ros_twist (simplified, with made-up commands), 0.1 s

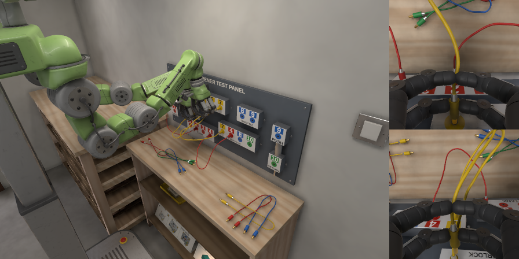R 579 -199 308, 11 -13 -98, 4 99 -13, 0, tips 18 -8 130, 18 5 131, -18 11 129, -18 -12 129. L 633 -19 205, 6 0 -100, 3 100 0, 0, tips 18 7 131, 18 -5 131, -18 -11 129, -18 12 129. Base. Camera -58 -906 805, 54 67 -51, 75 -65 -6

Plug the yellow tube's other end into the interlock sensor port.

right_twist: {linear: {x: 0.007, y: 0.003, z: -0.006}, angular: {x: 0.00, y: 0.00, z: 0.00}}
right_gripper: {position: 0.000}
right_thumb: {thumb_x: 0.000, thumb_y: 0.000, thumb_z: 0.000}
right_index: {index_x: 0.000, index_y: 0.000, index_z: 0.000}
right_middle: {middle_x: 0.000, middle_y: 0.000, middle_z: 0.000}
right_ring: {ring_x: 0.000, ring_y: 0.000, ring_z: 0.000}
left_twist: {linear: {x: 0.013, y: -0.002, z: 0.027}, angular: {x: 0.00, y: 0.00, z: 0.00}}
left_gripper: {position: 0.000}
left_thumb: {thumb_x: 0.000, thumb_y: 0.000, thumb_z: 0.000}
left_index: {index_x: 0.000, index_y: 0.000, index_z: 0.000}
left_middle: {middle_x: 0.000, middle_y: 0.000, middle_z: 0.000}
left_ring: {ring_x: 0.000, ring_y: 0.000, ring_z: 0.000}
cmd_vel: {linear: {x: 0.000, y: 0.000}, angular: {z: 0.00}}
